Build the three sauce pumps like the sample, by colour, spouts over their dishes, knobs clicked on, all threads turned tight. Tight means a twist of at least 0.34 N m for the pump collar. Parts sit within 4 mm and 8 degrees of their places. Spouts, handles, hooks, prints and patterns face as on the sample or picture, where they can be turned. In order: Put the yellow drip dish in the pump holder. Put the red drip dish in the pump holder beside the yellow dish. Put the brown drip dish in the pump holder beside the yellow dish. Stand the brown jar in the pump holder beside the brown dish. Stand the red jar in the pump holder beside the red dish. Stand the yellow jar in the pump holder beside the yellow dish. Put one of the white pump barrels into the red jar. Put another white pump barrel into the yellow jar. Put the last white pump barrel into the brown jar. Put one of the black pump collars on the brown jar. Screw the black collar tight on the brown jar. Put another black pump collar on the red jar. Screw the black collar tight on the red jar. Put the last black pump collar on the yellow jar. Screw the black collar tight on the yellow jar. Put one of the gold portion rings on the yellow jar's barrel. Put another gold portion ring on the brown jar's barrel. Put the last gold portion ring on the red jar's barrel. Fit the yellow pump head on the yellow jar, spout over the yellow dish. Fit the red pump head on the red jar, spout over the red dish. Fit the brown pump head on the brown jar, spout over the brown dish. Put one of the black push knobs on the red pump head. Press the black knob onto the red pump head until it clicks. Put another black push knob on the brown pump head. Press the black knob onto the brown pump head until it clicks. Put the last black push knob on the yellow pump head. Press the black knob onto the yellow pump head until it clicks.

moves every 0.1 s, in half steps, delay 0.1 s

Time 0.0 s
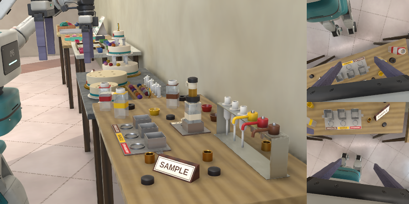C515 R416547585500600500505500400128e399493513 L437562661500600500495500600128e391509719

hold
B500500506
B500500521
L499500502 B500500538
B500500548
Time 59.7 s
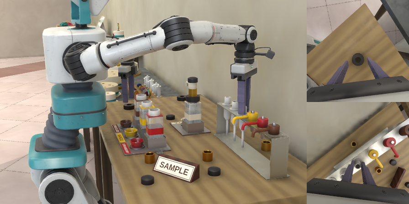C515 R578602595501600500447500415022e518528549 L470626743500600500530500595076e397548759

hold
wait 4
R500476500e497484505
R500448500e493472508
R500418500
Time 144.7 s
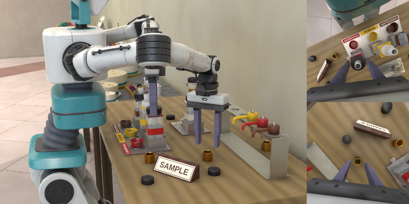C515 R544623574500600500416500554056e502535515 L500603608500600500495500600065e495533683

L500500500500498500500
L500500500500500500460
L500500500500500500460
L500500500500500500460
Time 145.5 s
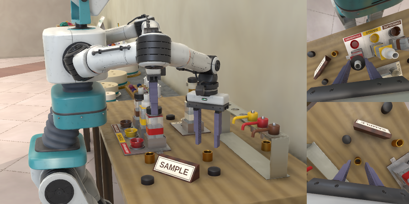C515 R544623574500600500416500554056e502535515 L500603608500600500495500600053e495533683

L500500500500578500500
L500500500500594500500e502508501
L500500500500600500500
L498500499500602500500
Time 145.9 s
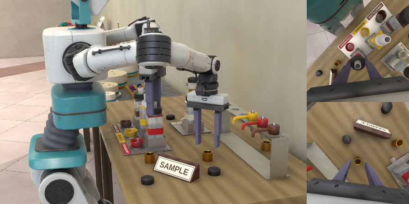C515 R544623574500600500416500554056e502535515 L500603608500600500548500588053e495535684

L498500499500602500500
L498500499500602500500e502510497
L500500500500602500500
L500500500499602502500
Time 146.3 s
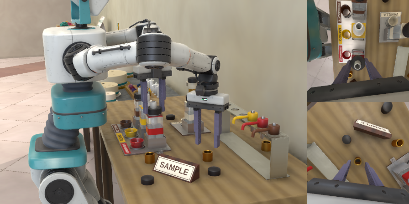C515 R544623574500600500416500554056e502535515 L500603608500600500596500529053e496538683

L500500500499600502500e501508498
L498500499500600500500
L498500499500602500500
L498500499500604500500
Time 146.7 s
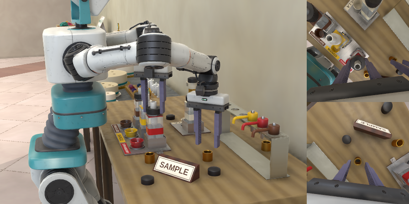C515 R544623574500600500416500554056e502535515 L500603609500600500583500445053e496541683

L500500500500602500500e501506498
L500500500500602500500
L498500499499602502500
L498500499499598502500
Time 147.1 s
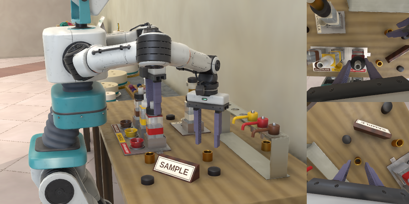C515 R544623574500600500416500554056e502535515 L500603609500600500529500404053e496542683

L498500499499584502500e500500500
L498500499500566500500
L498500499499538502500
hold
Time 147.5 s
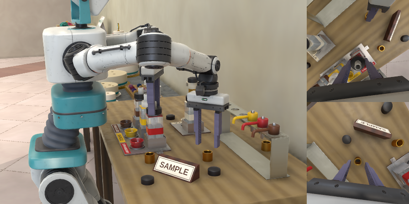C515 R544623574500600500416500554056e502535515 L500603609500600501468501405053e496543683

hold
L498500499500508500500
L498500499500508500515
hold
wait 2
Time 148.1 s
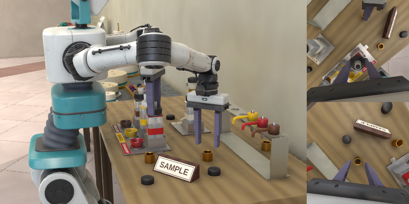C515 R544623574500600500416500554056e502535515 L500603609500600500464500407053e496543683

hold
L500500500
hold
hold
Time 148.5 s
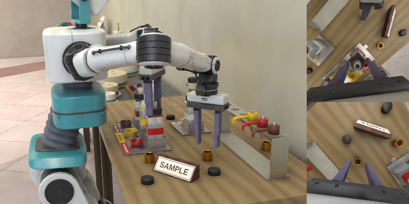C515 R544623574500600500416500554056e502535515 L500603608500600500461500408068e496543683

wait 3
L502500501
hold
L502500501
hold
hold
L500474500
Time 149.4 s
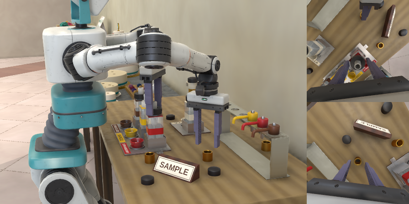C515 R544623574500600500416500554056e502535515 L500603609500600500461500408068e496543683

L501446505500498500508
L504432533500484500500e494460529
L508432565500468500500e488440560
L510456597500454500500e483454592
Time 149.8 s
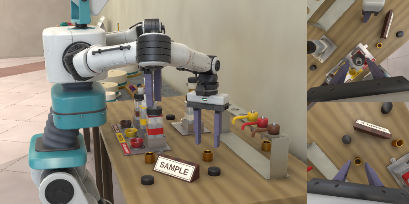C515 R544623574500600500416500554056e502535515 L501593611500600500466500406068e495538686

L512488617500444500500e479488611
L514512622501440503500e472506614
L515524623501440503500
L515528623502440501500
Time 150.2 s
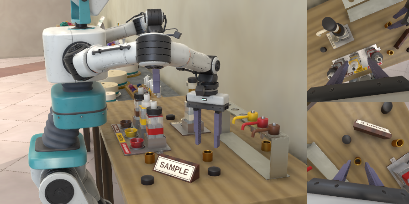C515 R544623574500600500416500554056e502535515 L504589639500600499512499401076e488534715

L516532621502440501500
L522532620502442501500
L527532619502442501500e442518577
L531532616502440501500e441514568
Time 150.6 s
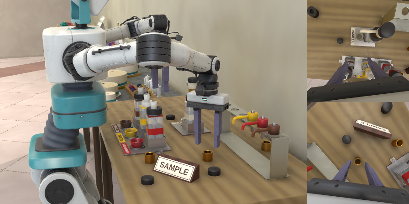C515 R544623574500600500416500554056e502535515 L508595663500600499550499413076e480538732

L537532615503440499500e447518554
L542532613503440499500e454518542
L545532613500440500500e458518536
L550530611500442500500e470512524
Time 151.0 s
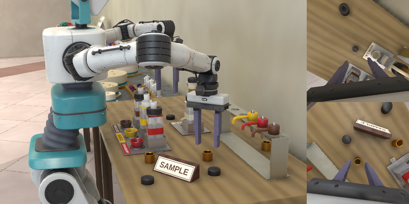C515 R544623574500600500416500554056e502535515 L516603688500600500584500446076e467542745

L553532611503442499500
L558532606503442499500
L562532604501442498500
L563534602501442498500
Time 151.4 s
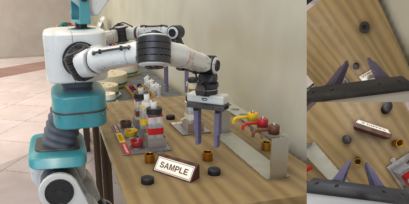C515 R544623574500600500416500554056e502535515 L528610713499600499599501488076e463546749

L561538601503444499500
L557540592503448499500
L550542581501454498500
L537540555502468497500
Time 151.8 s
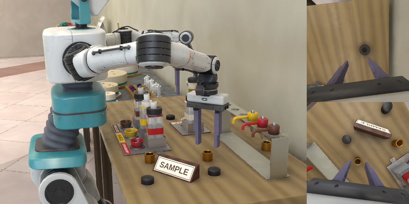C515 R544623574500600500416500554056e502535515 L541618735499600499595501532076e467550745

L522534529502482497500
L511520509
hold
hold
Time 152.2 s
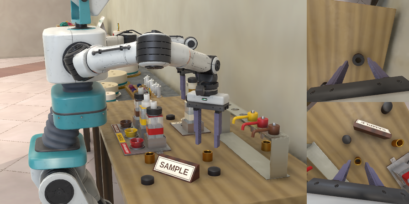C515 R544623574500600500416500554056e502535515 L546625744500600499588500547076e471553742

hold
hold
L502500501
L502510501
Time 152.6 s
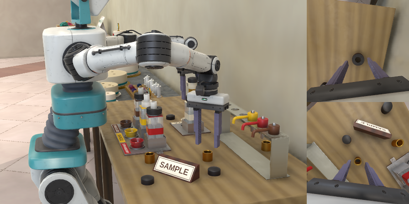C515 R544623574500600500416500554056e502535515 L547625744500600500588500547076e471553742

L501532498
L500544500
L502542501
L500530500
